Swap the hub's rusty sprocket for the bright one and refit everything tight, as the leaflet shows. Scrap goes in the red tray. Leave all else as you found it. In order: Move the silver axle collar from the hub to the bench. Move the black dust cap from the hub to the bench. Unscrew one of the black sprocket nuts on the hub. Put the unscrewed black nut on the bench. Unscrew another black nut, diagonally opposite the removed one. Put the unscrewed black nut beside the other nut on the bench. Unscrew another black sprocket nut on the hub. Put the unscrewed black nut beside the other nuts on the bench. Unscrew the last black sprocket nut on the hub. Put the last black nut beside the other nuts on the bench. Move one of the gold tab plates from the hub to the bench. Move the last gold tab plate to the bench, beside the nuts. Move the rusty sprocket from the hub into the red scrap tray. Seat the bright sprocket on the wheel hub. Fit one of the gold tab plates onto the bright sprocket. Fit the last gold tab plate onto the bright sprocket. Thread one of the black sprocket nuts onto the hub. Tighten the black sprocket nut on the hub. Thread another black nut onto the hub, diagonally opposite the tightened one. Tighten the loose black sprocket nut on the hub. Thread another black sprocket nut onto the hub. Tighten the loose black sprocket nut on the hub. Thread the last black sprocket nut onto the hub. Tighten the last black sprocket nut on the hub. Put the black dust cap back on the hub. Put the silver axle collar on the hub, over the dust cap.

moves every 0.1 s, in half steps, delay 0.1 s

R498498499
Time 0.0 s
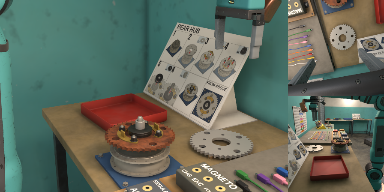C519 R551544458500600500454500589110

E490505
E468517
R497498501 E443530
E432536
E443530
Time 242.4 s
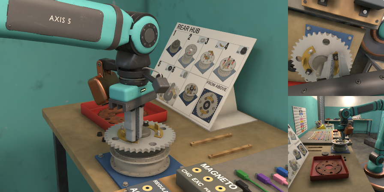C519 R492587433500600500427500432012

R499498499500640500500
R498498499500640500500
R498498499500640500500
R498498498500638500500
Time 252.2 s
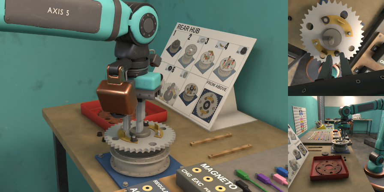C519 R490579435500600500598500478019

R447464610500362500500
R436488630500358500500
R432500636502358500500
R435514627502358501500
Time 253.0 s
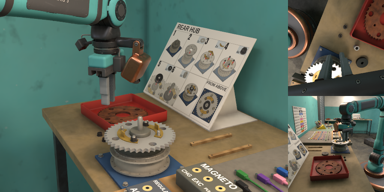C519 R473582472500600499517501599019

R481610534502370502503
R489600516502404502500
R495578505502442500500
R498546499502474501500
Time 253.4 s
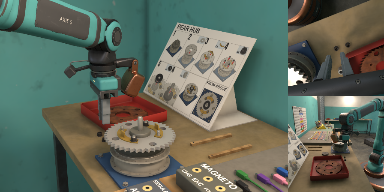C519 R470599477499600499457500590022

hold
hold
hold
hold
R499514497
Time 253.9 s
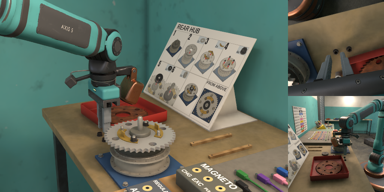C519 R470602477499600500453500588022

R499530497501500498500
R499542497
R499542497
R499528497
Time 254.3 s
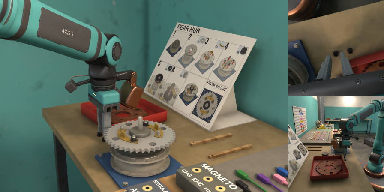C519 R470607477500600500453500588022

hold
R499502497
hold
R499498497500500500478
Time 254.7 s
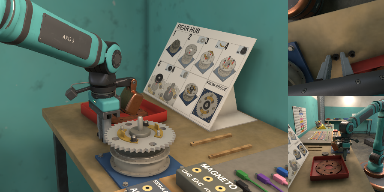C519 R470610477500600500453500588022

hold
hold
hold
hold
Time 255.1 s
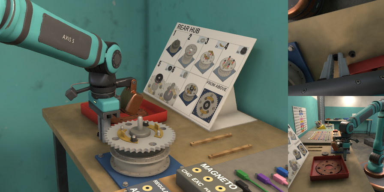C519 R470610477500600500453500588012

hold
R499478497
R499456497500496500500
R499426497500482500500
R499410497500460500500
R500410496500426500500
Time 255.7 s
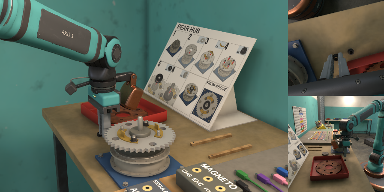C519 R470604477500600500451500587012

R503420492500394500500
R506434487500374500500
R508442479500366500500
R511448472500364500500
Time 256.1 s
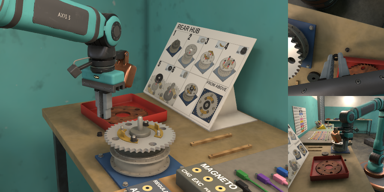C519 R471590476500600500409500542012

R513456466500364500500
R517462461500364500500
R518470457500366500500
R521476450500366500500
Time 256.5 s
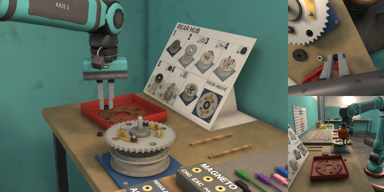C519 R473583471500600500406500466012

R524484445500368500500
R527490440498370499500
R528494436497370500500
R528496435497370499500
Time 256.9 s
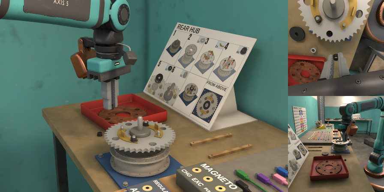C519 R478581462500600501455501411012

R528498433498370501500
R528498434500370500500
R526504440500378500500
R519516455500394498500
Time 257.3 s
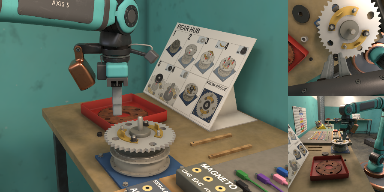C519 R482580451499600500528500404012

R512522475499420497500
R505516487498452499500
hold
hold
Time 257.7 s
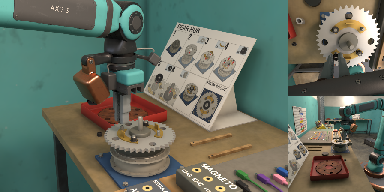C519 R485583447500600500565500424012

R499498499
hold
hold
R497504500
R497512500
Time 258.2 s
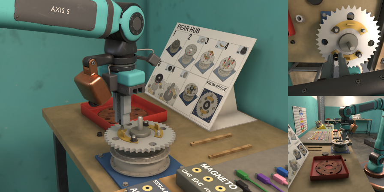C519 R485584447500600500567500426012

R497518500
R500518500501506499500
R499512499501540499500
R499506499500584500500
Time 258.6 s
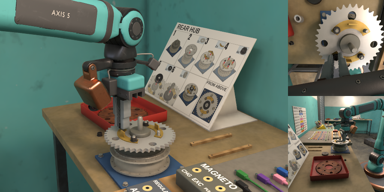C519 R485587447500600500563500422012

R498502499500618500500
R498500499500634500500
R498500499500638500500
R498500500502640500500
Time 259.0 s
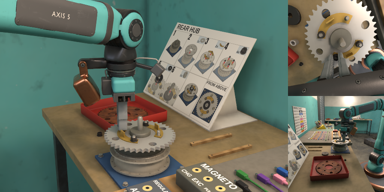C519 R485587447500600499497499400012

R498500500502640500500
R498500499502640500500
R497500499502640499500
R497500500502640499500
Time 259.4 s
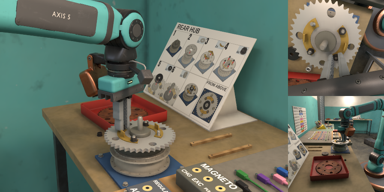C519 R485587447500600500426500433012

R499500499500640500500
R498500499500640500500
R498500499500640500500
R498500500500640498500
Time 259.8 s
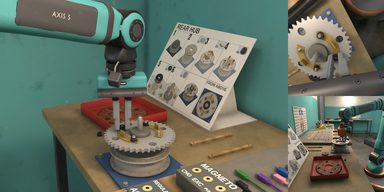C519 R484587447500600500400499498012

R498500500500640498500
R498500501499640498500
R500500500502640499500
R500500500502638499500
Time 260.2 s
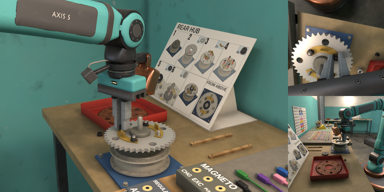C519 R484587447500600500429500570012

R500500500501638498500
R500500500500640500500
R500500500500640500500
R500500500500640500500
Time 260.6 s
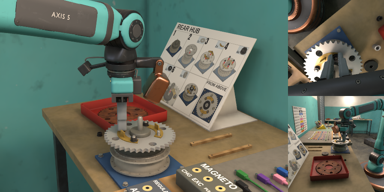C519 R484587447499600500511500599012

R500500500500640498500
R500500500499640498500
R499500498500640500500
R499500498500640500500
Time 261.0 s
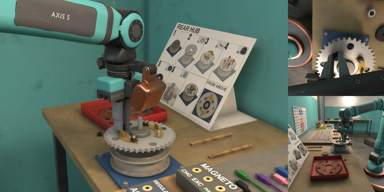C519 R484587447500600500580500561012

R498500499500640500500
R498500499500640500500
R499500498500638500500
R500500498500614500500
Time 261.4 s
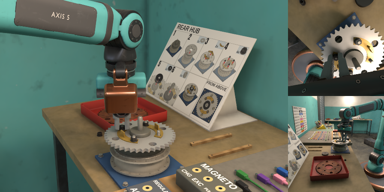C519 R484587447500600500599500485012

R500500498500572500500
hold
R499500498500510500500
hold
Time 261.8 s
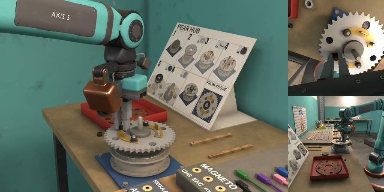C519 R485587447500600500589500454012

hold
R499496498500454500510
R499494498500406500506
R499494498500368500500
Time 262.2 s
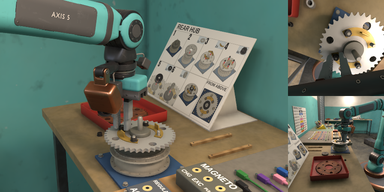C519 R484587447500600500596500472020

R500496500500356500500
R498496498500356500500
R498498500500356500500
R498498499500356500500
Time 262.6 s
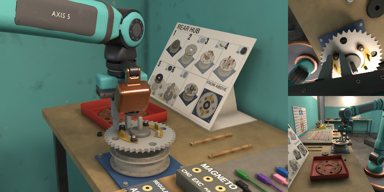C519 R485587447500600500586500552018

R498498499500356500500
R499496499501356499500
R499498498502356499500
R498498496502356499500
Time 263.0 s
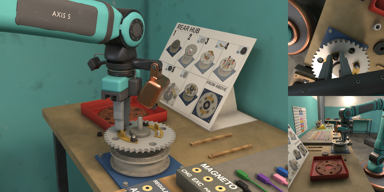C519 R485587447500600500529500596018

R500498498500356500500
R498498498500356500500
R498496498500356500500
R499498497500356500500
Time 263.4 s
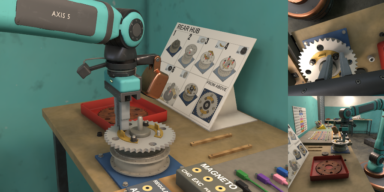C519 R484587447500600500441500580018

R500498497500356500500
R499498499500356500500
R499498498501356502500
R499498498501356502500
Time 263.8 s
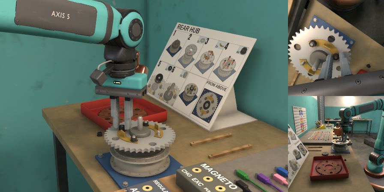C519 R484587447500600500401500510018

R500498498500356502500
R498498500500356500500
R498496499500356500500
R498498499500356500500
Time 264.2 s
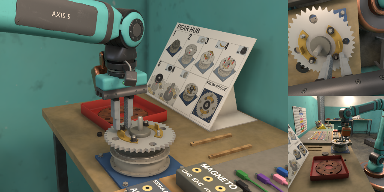C519 R484587447500600500425500434018

R500498497500356500500
R499498498500358500500
R499498498500392500500
R500498498500438500500
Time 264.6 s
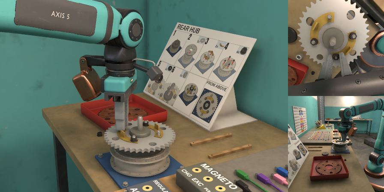C519 R484587447500600500495500400018

hold
hold
hold
hold
R498498500500546500482
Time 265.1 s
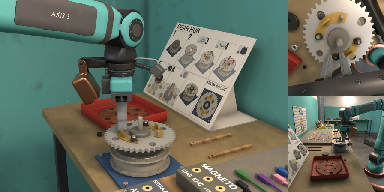C519 R485587447500600500505500400018

R498498500500592500500
R498498498500630500500
R498498500500642500500
R497498499500644500500
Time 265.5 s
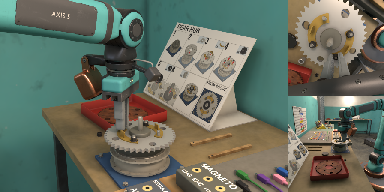C519 R485587447500600500457500410012

R497498499500644500500
R499498499501644499500
R498498499501644498500
R498498499501644498500
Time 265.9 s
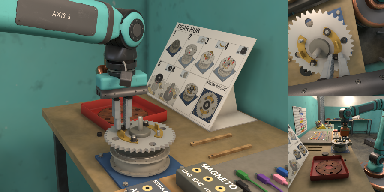C519 R484587447500600499404500471012

R498498500500644498500
R498498500500644500500
R500498500500644500500
R500498500502644499500
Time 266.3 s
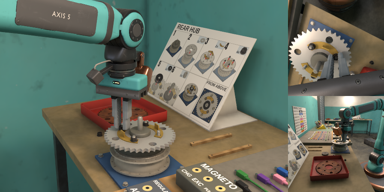C519 R484587447499600500420500560012

R500498500500644497500
R500498500500644497500
R500498500498644499500
R500498500500644500500
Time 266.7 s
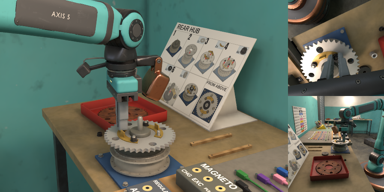C519 R484587447500600500490500600012

R500498500500644500500
R500498500500644498500
R500498500499646498500
R499498498499646498500
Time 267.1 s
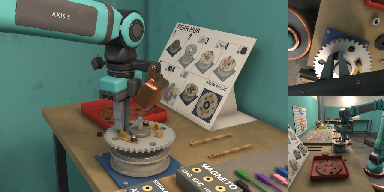C519 R484587447500600500567500574012

R499498499500644500500
R498498499500644500500
R498498499500644500500
R498498500500642500500
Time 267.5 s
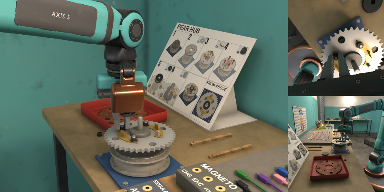C519 R484587447500600500600500500012

R500498498500606500500
R500498498500562500500
hold
hold
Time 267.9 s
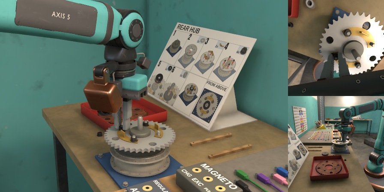C519 R484587447500600500589500455012

hold
hold
R499496498500454500510
R499496498500408500506
R499496498500370500500
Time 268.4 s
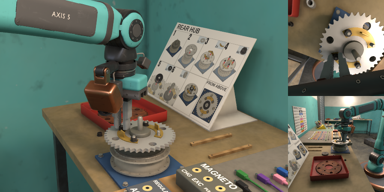C519 R485587447500600500596500473018

R498496499500358500500
R498498500500356500500
R498498500502356500500
R498498499502356501500
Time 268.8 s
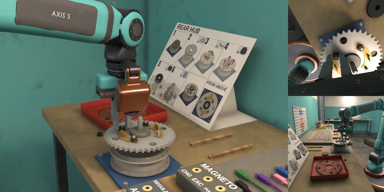C519 R484587447500600500590500543018

R499498497500356500500
R499498499501356499500
R499498498502356499500
R499498498502356499500
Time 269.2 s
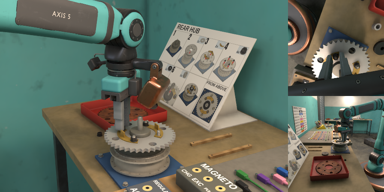C519 R484587447500600500520500598018

R500498498500356500500
R498498498500356500500
R498498498500356500500
R499496497500356500500
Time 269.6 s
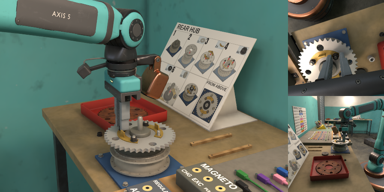C519 R484587447500600500441500581018

R500496497500356500500
R499498499501356501500
R499498498501356502500
R499498498501356502500
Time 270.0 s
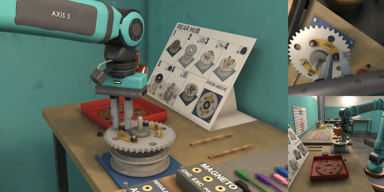C519 R484587447500600500401500511018

R500498498500356500500
R498498498500356500500
R498498499500356500500
R498498499500354500500
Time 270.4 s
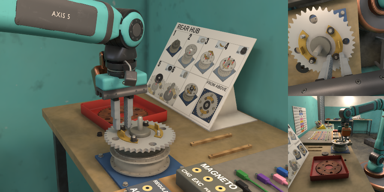C519 R484587447500600500425500434018

R499498499500354500500
R499500498500358500500
R499500498500394500500
R500500498500438500500
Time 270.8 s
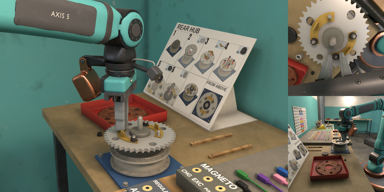C519 R484587447500600500495500400018

hold
hold
hold
hold
R498496500500548500482
